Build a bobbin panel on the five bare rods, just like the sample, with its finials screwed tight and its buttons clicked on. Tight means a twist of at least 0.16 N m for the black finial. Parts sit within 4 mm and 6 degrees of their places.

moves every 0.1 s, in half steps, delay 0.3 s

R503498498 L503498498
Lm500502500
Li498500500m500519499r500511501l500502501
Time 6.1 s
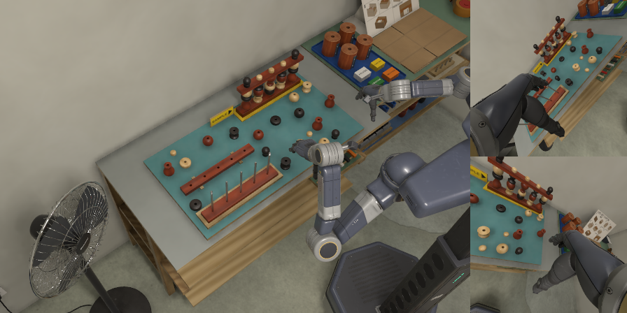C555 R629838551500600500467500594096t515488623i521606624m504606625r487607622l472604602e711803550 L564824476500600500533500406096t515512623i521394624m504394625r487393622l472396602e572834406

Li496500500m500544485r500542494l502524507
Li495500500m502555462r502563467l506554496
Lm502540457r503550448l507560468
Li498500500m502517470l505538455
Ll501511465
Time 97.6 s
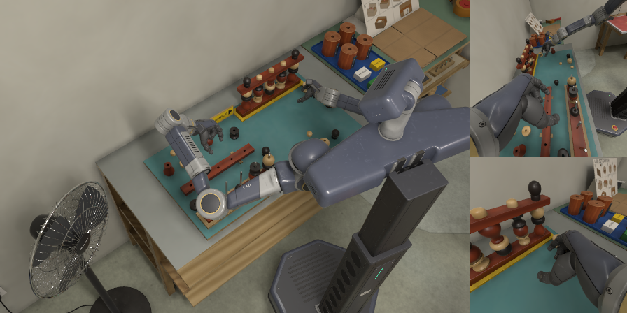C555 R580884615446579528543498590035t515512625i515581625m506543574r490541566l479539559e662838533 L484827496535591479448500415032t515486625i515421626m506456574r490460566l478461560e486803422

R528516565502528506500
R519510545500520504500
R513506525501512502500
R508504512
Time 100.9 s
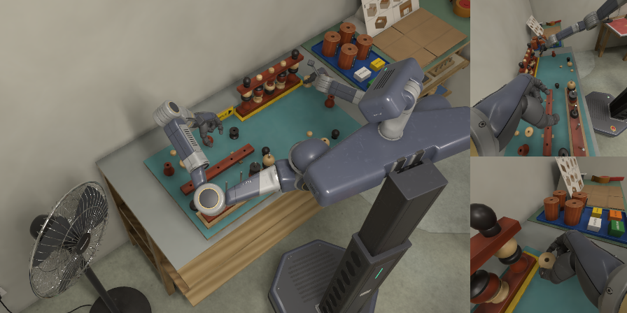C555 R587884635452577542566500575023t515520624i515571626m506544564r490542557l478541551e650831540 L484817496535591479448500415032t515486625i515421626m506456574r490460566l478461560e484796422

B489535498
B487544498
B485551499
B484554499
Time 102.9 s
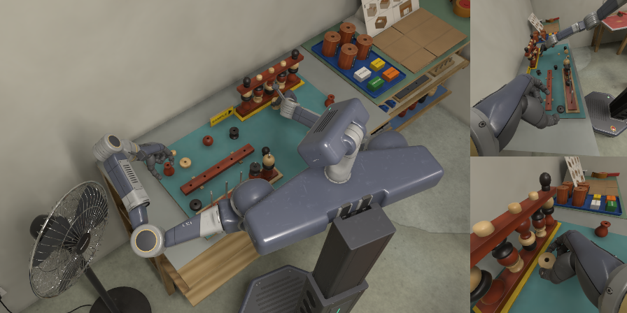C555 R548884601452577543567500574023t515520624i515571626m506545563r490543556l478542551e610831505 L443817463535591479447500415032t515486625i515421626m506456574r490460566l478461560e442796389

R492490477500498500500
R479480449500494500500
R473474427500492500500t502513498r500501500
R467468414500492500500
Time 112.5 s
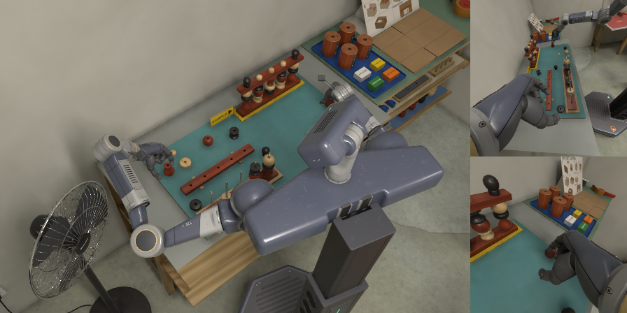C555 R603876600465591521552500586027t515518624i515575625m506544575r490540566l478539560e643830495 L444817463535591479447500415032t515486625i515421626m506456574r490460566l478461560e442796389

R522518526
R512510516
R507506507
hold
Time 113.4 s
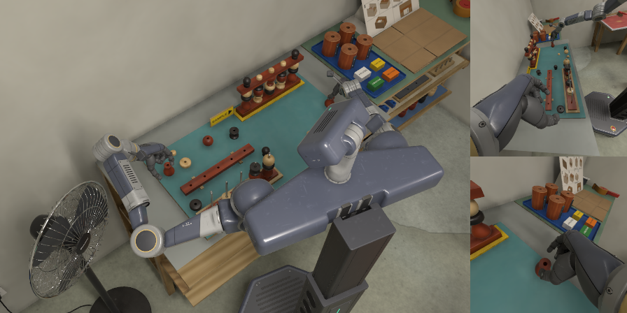C555 R612884612465591521552500586027t515518624i515575625m506544575r490540566l478539560e638826503 L444817463535591479447500415032t515486625i515421626m506456574r490460566l478461560e442796389

R498500497
hold
R501500497
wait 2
R502516496
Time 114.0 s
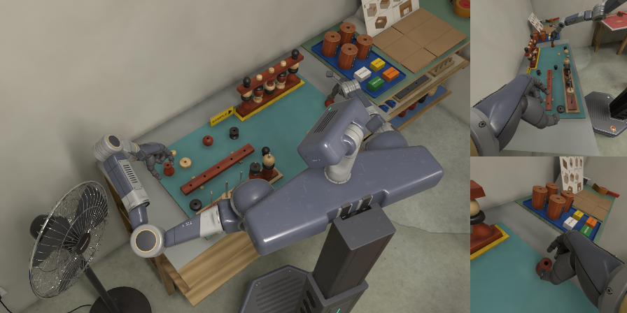C555 R612884612465591521552500586027t515518624i515575625m506544575r490540566l478539560e638826503 L444817463535591479447500415032t515486625i515421626m506456574r490460566l478461560e442796389

R502532496t500504500i500497500
R502532496500502500500t500505500i500496500
R501526497t500505500
R502516499t500504500i500496500
R502506499t500504500i500496500
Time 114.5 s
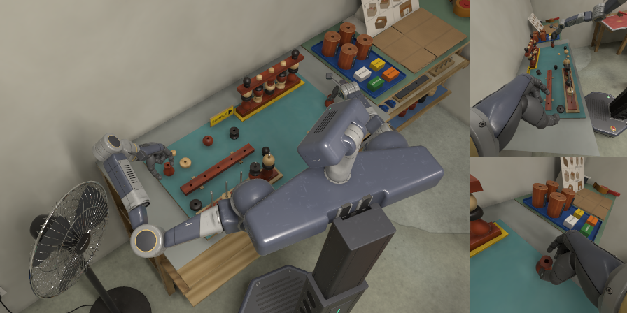C555 R612889612465591522552500585023t515521624i515573625m506544575r490540566l478539560e636827503 L444817463535591479447500415032t515486625i515421626m506456574r490460566l478461560e442796389

Ri500496500
Rt500504500i500496500
Rt500504500i500496500
Rt500504500i500496500
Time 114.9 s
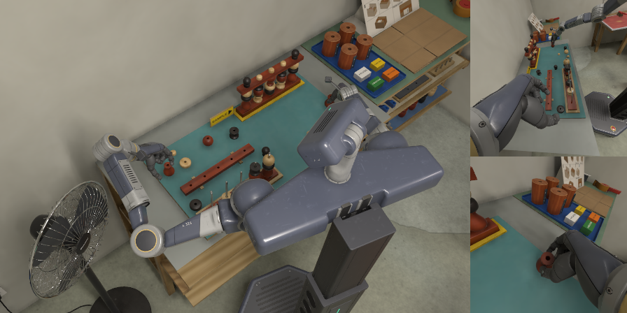C555 R612892612465591522552500585017t515525624i515569625m506544575r490540566l478539560e634827503 L444817463535591479447500415032t515486625i515421626m506456574r490460566l478461560e442796389

Rt500501500i500496500
Rt500505499i500495499m500500499r500500499l501500499
Rt501511497i501490497m500500497r500500497l501500497
Rt501517495i502486495
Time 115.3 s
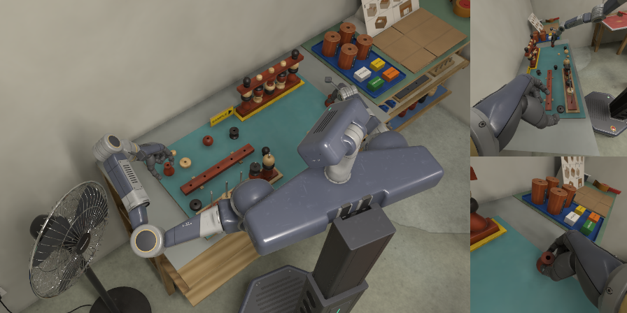C555 R612892612465591522553500585012t515528625i515566625m506544575r490540566l478539560e634827503 L444817463535591479447500415032t515486625i515421626m506456574r490460566l478461560e442796389

R500496496500498500500m500500497r500500497l501500497
R492478488500494500500t502517495i503484495m500500497r500500497l501500497
R482458476500490500500t502517495m500500497r500500497e532502484
R464448454500480500500m500500497r500500497l500500498
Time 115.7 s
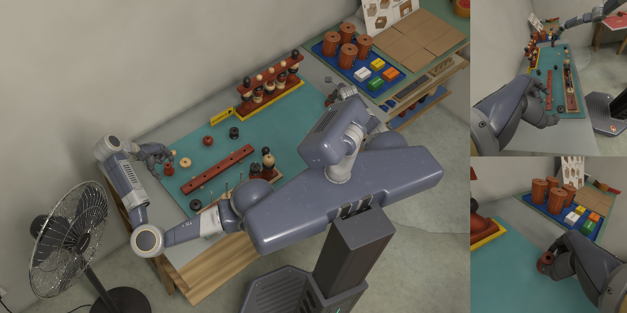C555 R612892612465591522552500585009t515530624i515564625m507544572r490540564l479539557e634827503 L444817463535591479447500415032t515486625i515421626m506456574r490460566l478461560e442796389

R445448436498470501500t502518494i502483494m500500497r500500497l500500498
R435452428498464501500t502517495m500500497l500500498
R431456425500462500500m500500497r500501498l500501498e527510468
R430460424500462500500e524506475
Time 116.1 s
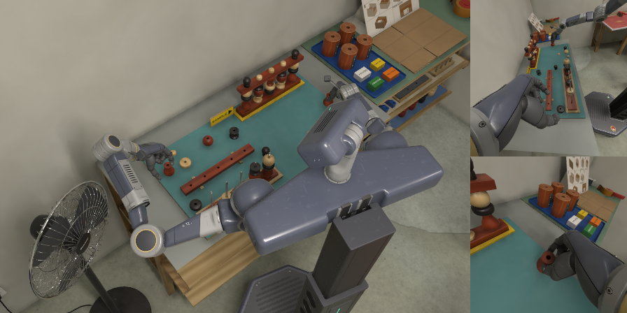C555 R605883604463591517542500591009t515530624i517564625m507544568r490540560l479539554e643830496 L444817463535591478447500415032t515486625i515421626m506456574r490460566l478461560e442796389

R431462425498464501500m500500497r500501498e519504481
R431462425498464501500e513502487
R431462425498462501500m500501498r499501499l500501499e511498491
R430462424498462501500e508494497
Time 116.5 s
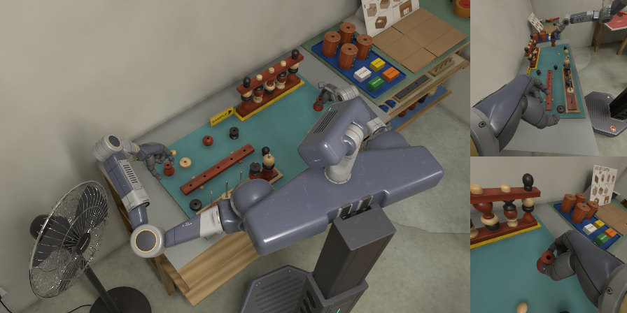C555 R588872586460592505512499599009t515530624i516564625m507544564r490541557l479540552e648832490 L444817463535591478447500415032t515486625i515421626m506456574r490460566l478461560e442796389

R430462424498462501500e507492503
R431460425500462500500t503517495r500502499l500501500e504490510
R431460425500462500500e500490514
R431462425498464501500e494488520
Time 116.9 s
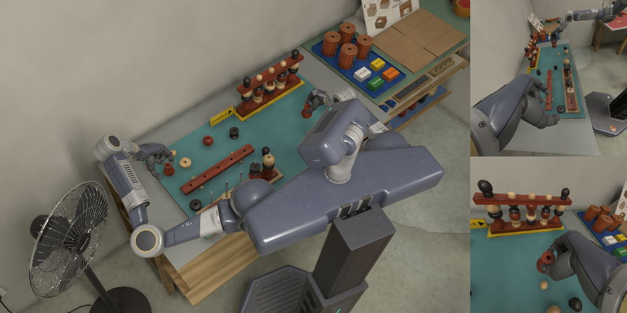C555 R574865571460591495487500599009t515530624i516564625m507545562r490541557l478541551e650831488 L444817463535591478447500415032t515486625i515421626m506456574r490460566l478461560e442796389

R431462425498464501500e490484525
R432460427501464502500e485482529
R431462425500462500500e480482532
R431462425498462501500e472480537
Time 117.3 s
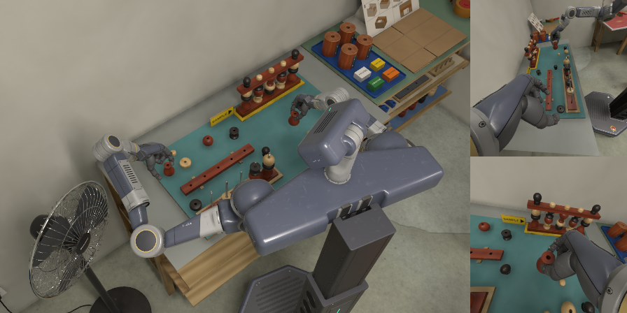C555 R559857554463592484460500592009t515530624i516564625m507545562r490543556l478542551e649829492 L444817463535591479447500415032t515486625i515421626m506456574r490460566l478461560e442796389

R431462425498464501500e468480539
R431464425500464500500e460480542
R430466424500464500500e453480542
R429468422499464503500e448478541
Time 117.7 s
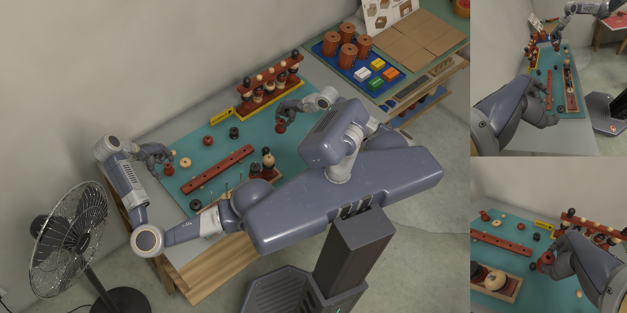C555 R543848537469591474436500577009t515530624i516564625m507545562r490543556l478542551e644824500 L444817463535591479447500415032t515486625i515421626m506456574r490460566l478461560e442796389

R427472423499464503500
R427478423498464501500
R428482420500462500500
R428488420500462500500e421480525
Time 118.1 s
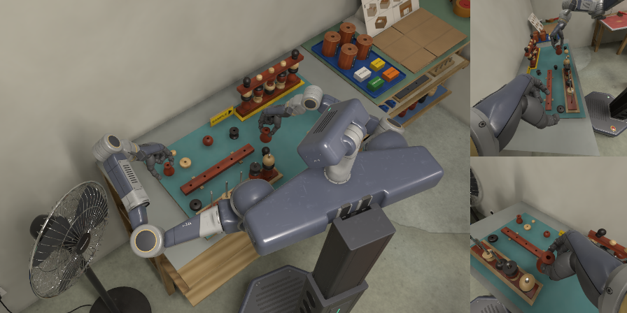C555 R527841520477591466417500556009t515530624i516564625m507545562r490543556l478542551e632820509 L444817463535591479447500415032t515486625i515421626m506456574r490460566l478461560e442796389

R428492420498464501500e418480520
R428498420499464503500e414486510
R427504419501464502500e408488502
R427508419501464502500e404488495
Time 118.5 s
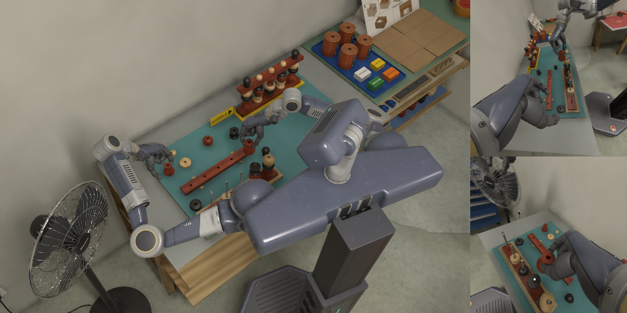C555 R511838502489591461404501529009t515530624i516564625m507545562r490543556l478542551e614815515 L444817463535591478447500415032t515486625i515421626m506456574r490460566l478461560e442796389

R428510420500464500500e403490486
R432512423500466500500e403488479
R436512427499470503500
R452510443499476503500
